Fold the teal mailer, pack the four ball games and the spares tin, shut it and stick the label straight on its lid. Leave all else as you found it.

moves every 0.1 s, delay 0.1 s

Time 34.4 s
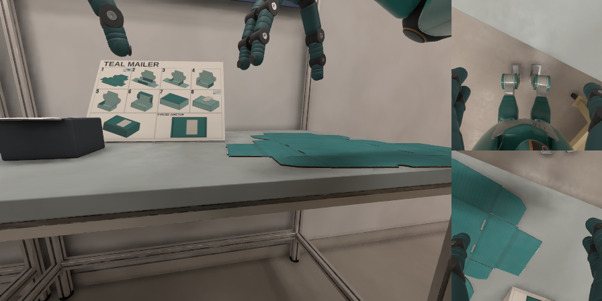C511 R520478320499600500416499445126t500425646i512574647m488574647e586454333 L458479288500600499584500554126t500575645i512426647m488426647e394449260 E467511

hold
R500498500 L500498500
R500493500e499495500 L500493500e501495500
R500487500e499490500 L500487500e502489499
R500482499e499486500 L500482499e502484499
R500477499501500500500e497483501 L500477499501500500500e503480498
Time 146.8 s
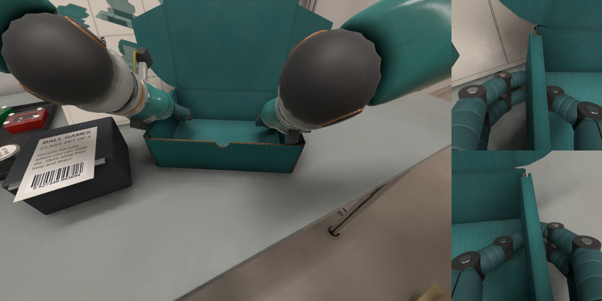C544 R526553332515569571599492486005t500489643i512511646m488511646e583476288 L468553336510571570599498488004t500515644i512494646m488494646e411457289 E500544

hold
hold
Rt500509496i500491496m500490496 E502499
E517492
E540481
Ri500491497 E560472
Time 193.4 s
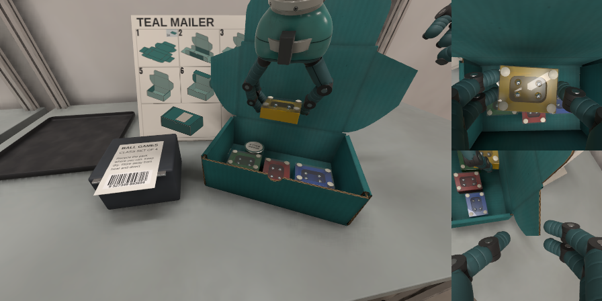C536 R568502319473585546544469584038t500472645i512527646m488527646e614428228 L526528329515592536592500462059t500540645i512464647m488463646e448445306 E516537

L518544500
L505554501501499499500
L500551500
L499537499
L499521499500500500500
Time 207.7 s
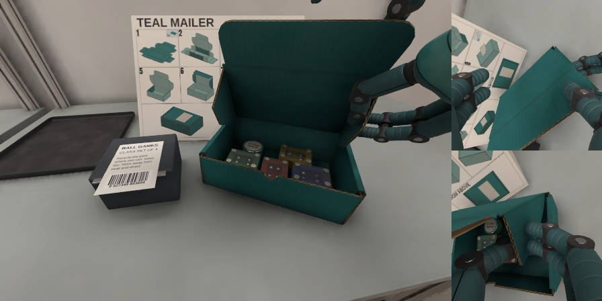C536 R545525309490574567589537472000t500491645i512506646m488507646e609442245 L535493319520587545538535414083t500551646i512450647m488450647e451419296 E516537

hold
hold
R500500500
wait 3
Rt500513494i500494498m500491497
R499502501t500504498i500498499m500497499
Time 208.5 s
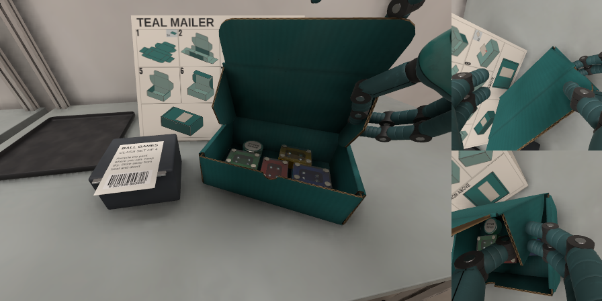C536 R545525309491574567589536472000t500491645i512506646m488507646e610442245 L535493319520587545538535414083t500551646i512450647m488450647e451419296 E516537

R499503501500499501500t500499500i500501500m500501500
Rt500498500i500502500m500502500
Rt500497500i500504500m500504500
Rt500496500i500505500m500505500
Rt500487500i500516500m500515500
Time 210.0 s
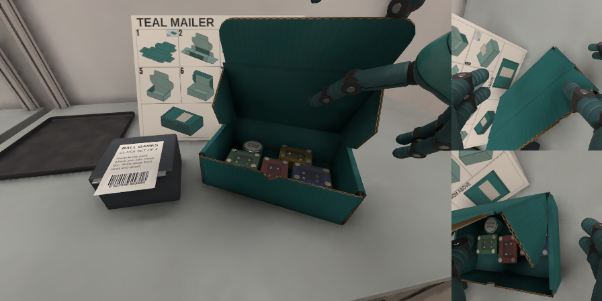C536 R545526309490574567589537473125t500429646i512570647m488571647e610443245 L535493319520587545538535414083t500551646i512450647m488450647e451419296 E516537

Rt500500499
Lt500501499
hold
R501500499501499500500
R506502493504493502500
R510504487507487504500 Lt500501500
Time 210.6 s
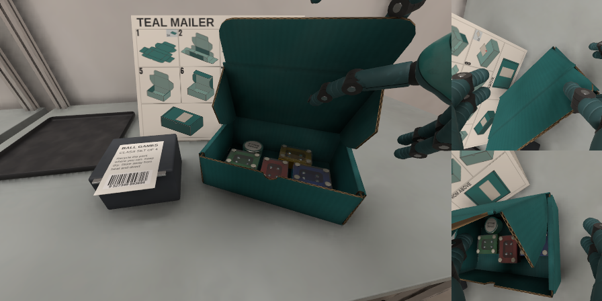C536 R545526309488573567589538475126t500428645i512571647m488571647e610443244 L535493319520587545538535414084t500551645i512450647m488450647e451419296 E516537

R512505488508486504500e528523462 L501500499
R509507492507487504500e527535461 Lt500501501
R509509496507487504500e524544458
R511510499509486504500e519544458
R512510501510485504500e513536463
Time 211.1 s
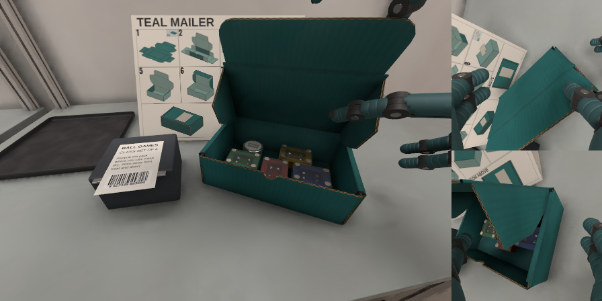C536 R550529304466562570589546503126t500428645i512571647m488571647e624458225 L535493319521587545538535414084t500552646i512450647m488450647e451419296 E516537

R512513502510485504500e507527473
R511512503510485504500e503519483
R510512504509485504500
R510511505509485505500
R509509506509484505500
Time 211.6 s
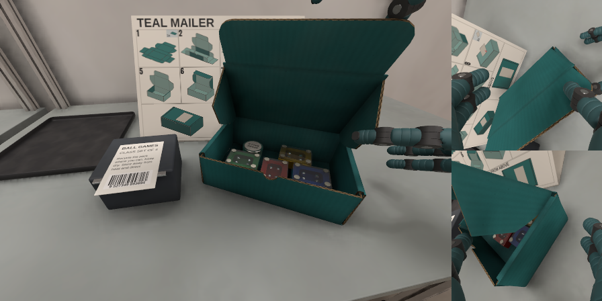C536 R556536306442547567580548536126t500428645i512571647m488571647e628471213 L535494319521587545538535414084t500551646i512450647m488450647e451419296 E516537

R509508507509484505500e496504514
R509507508509485505500e494503520
R508506508509485505500e493505522
R508506508509485504500e491508525 Lt500501499
R508506509509485504500e488510527
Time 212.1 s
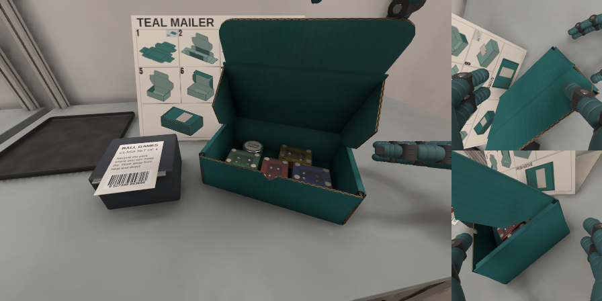C536 R560539309421530553561546565126t500428645i512571647m488571647e625474220 L535493319520587545538535414084t500551646i512450647m488450647e451419296 E516537

R508505509509485504500e485512529
R508505509509485504500e481515531
R508506509509484504500e477519533
R506504507507488503500e480517526
R503502503503495502500e490509512
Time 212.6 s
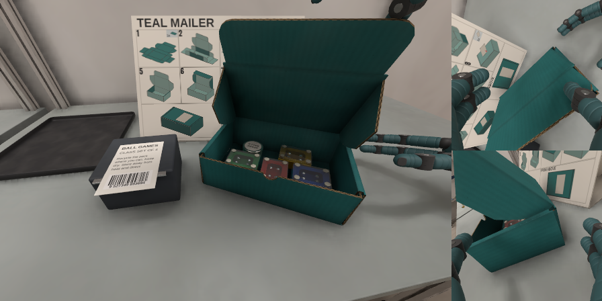C536 R564542313407517532536537586126t500428645i512571647m488571647e616482236 L535494319520587545538535414084t500551645i512450647m488450647e451419295 E516537

R501499501501499501500 Lt500500501
hold
hold
R486502505e496497508
R472504510e490495516
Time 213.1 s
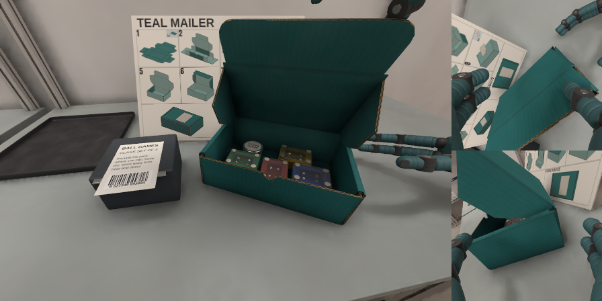C536 R564542314406515530534536587126t500428645i512571647m488571647e613484240 L535494319520587545538535414083t500551646i512450647m488450647e451419296 E516537

R468504512501500499500e487495519
R472503511e487494518
R474502510501500499500e487494517 Lt500501499
R477502508501500499500e489496514
R486501505e494497508
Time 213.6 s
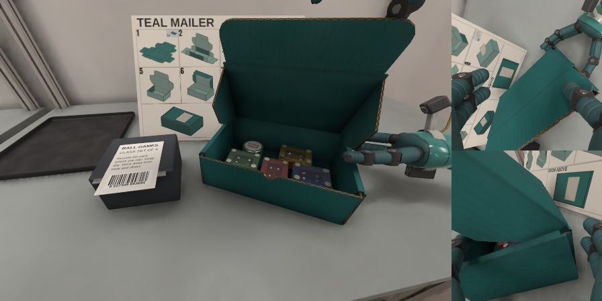C536 R548544320406516530533534588126t500428645i512571647m488571647e607482249 L535494319520587545538535414083t500550646i512450647m488450647e451419296 E516537

R495500501501500500500e498499503 Lt500502500
hold
hold
hold
hold
L497506491
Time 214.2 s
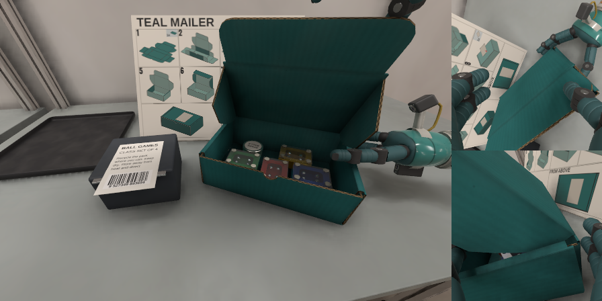C536 R546544320406515530534533588126t500428645i512571647m488571647e605481251 L535493319520587545538535415084t500551645i512450647m488450647e451419296 E516537

L493513483501500500500
L492517481t500502500
L492518482
Rt500500501 L493521483
R500498502 L494523485500501500500
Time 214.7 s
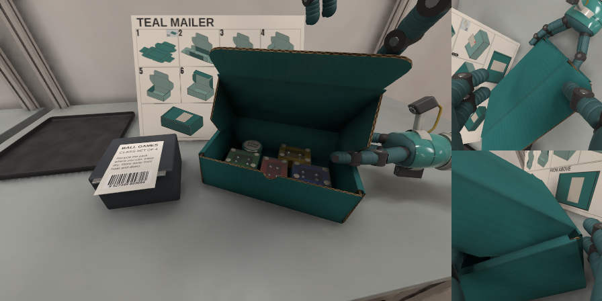C536 R546545320406516530534533588126t500428645i512571647m488571647e605481251 L532500311521586546538536415082t500550645i512450647m488450647e451419296 E516537

L496526490t500504500
Rm500499500 L498528496t500506500
L500529503
Rm500497501 L502528509t500507500e510515505
L505525513500500501500t500507500
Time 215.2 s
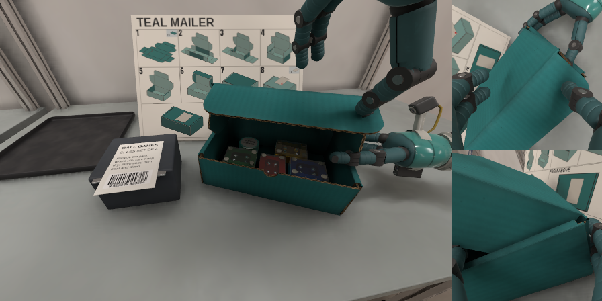C536 R546545320406515530534532589126t500428646i512571647m488574646e605481251 L531513309522586545538535414082t500549645i512450647m488450647e454425298 E516537

R501499499m500496502 L506521516
R506499498497497501500m500495502 L504513512
R511499498496493502500m500494502
R515500497496491502500m500493503 Lt500499500
R515501496496492502500m500493502
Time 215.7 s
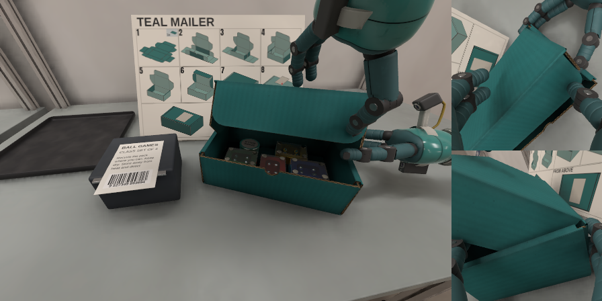C536 R549543320404514523527535590126t500428646i512571647m488574646e604482252 L533519313522587545537535414088t500556645i512450647m488450647e457430300 E516537

R509501497497495501500m500493502 Lt500497500
R503501498m500493502 Lt500496501
Rm500493502
Lt500495501
Rm500492503 L500501503
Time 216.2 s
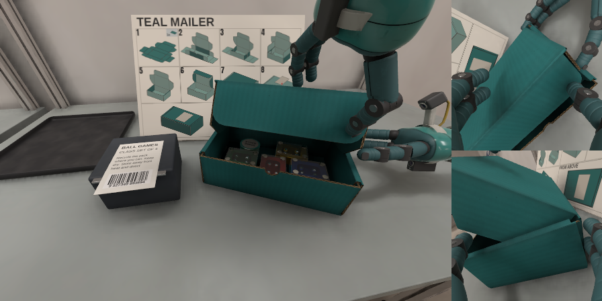C536 R552543319402513517520538590126t500428646i512571647m488573646e600485254 L533520313522587545537535414087t500555645i512450647m488450647e457430300 E516537

L499505502501498500500t500494500
L497516501501494500500t500494500
Rm500491503 L495525499500493500500t500494500
Rm500491502 L495528497499496500500
L496526496497498498500
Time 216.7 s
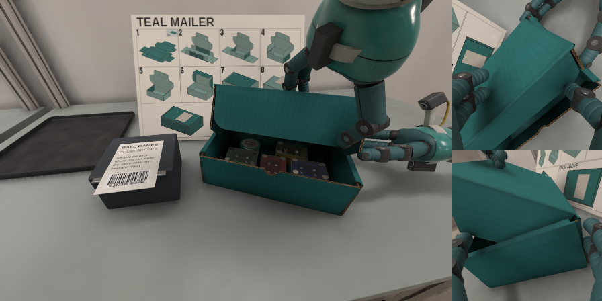C536 R552543319402513517521538590126t500428646i512571647m488572647e600485254 L532526312519587545543534416084t500551645i512450647m488449646e458434301 E516537

L497521497492499496500
Rm500492502 L497515498488499494500m500504501
L497509499485499492500t500496501m500505501
L497506500483499491500m500506501
L497505501482499490500t500496501m500505501e471511507
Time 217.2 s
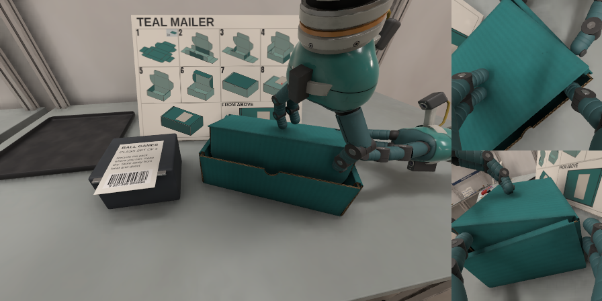C536 R552543319402513517521538590126t500428646i512571647m488571646e600485254 L530534309527592529545514412087t500552645i512450647m488445646e453441305 E516537

L498504502485499491500t500493500i500504500m500507501
Rm500493502 L499502502491499495500
Lt500496500i500504500m500505501
Rm500497501 Lt500504500i500498500m500502500
Rm500498501
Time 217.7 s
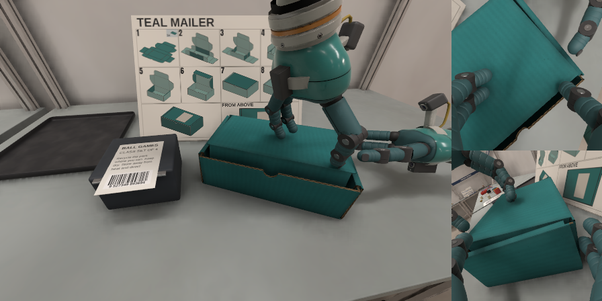C536 R552544319402513517521538590124t500428646i512571647m488567647e600486254 L530535309535593514546495411077t500546646i512454647m488449646e443445307 E516537

Rm500499501 L500503500
L500505500498500499500
Rm500499501 L500507500i500499500m500503501
Rm500499500 L500507500498500498500
Rm500501500 L500507500498500498500m500504501
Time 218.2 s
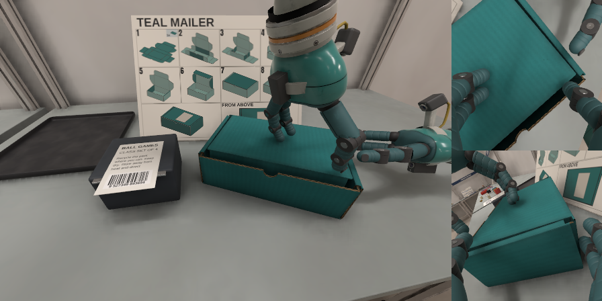C536 R552544319402513517521538590125t500428646i512571647m488568648e600486254 L530537309536593512546494412084t500550646i512451647m488448646e443446307 E516537

L500507500497500498500
Rm500501500 L500507500497500499500m500505501
Rm500501499 L500510499497500499500m500505501
Rm500501499 L501500500500500500500
hold
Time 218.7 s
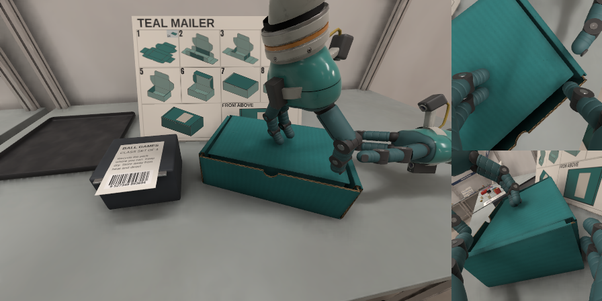C536 R552544319402513517521538590126t500428646i512571647m488570647e600486254 L530538309537592511546492412084t500551646i512450647m488449646e442448308 E516537

L501500500m500505501
Lm500501500
Lm500499500
R500500500 Lm500499500
R507496498499503498500t500507500i500494500m500493500 L499493501499499500500t500495500i500504500m500505500
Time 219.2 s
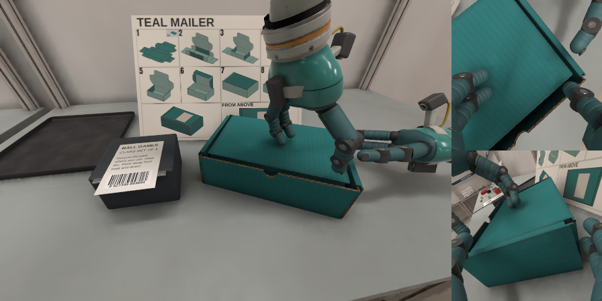C536 R552543319402513517521538590126t500428646i512571647m488571647e600485254 L530538309537592511546492412082t500551646i512450647m488452647e442447308 E516537

R520488492496509495500t500511500i500489500m500488500 L496477501498498500500
R529481488494515492500t500511499i500490499m500489499 L491465502498497499500i500505500
R521481489493519490500t500508499i500490499m500489499 L480473505497493498500t500497500i500505500m500505500
R508483492492522488500t500505500i500490500m500488500 L469485508494488497500i500505500m500505500
R497484496490523487500t500505500i500488500m500487500 L462492511493486496500t500503500i500505500m500505500e459494495
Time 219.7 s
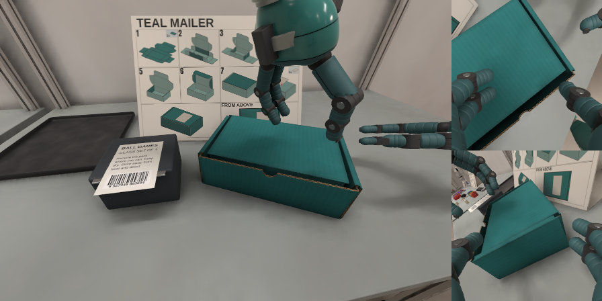C536 R562536316412528538547541578099t500441646i512557647m488556646e614468244 L523526311538592510553487416071t500546646i512456647m488458647e434441307 E516537

R492484498490524487500t500505500i500488500m500487501 L460493512493485496500i500505500m500505500
R491488498491521489500t500507500i500489500m500488500 L466495510494487497500i500505500m500505500
R492491498492518490500t500508500i500488500m500488500 L473497508495490497500i500505500m500505500
R492493500493515491500t500509500i500488500m500488500 L477497507495491498500i500505500m500505500
R492494499494514492500t500509500i500488500m500489500 L477497507495491498500i500505500m500505500
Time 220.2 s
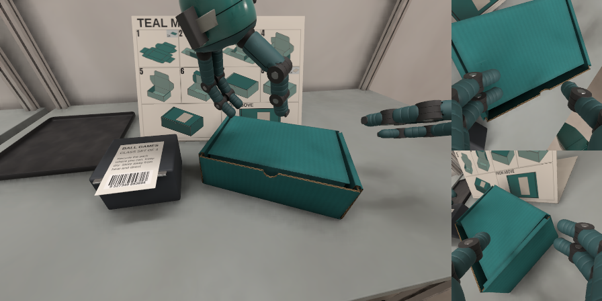C536 R559530315441552562580538546072t500450646i512540647m488537647e622452229 L506523316542590510570474433067t500549646i512463647m488465647e414440303 E516537

R492494499494515493500t500509500i500490500m500495500e509527484 L477497507496491498500i500505500m500506500
R493493500494516493500t500509500i500495500m500496500e504522494 L477497506496491498500i500505500m500506500
R492491502494517494500t500511500i500496500e499517504 L475496507496491498500i500505500m500506500
R490492502493521495500t500508500i500499500m500499500e494518514 L469496509494488497500i500506500m500506500
R488491502492526496500t500507499i500493499m500493499e489516526 L463495511493486496500i500506500m500506500
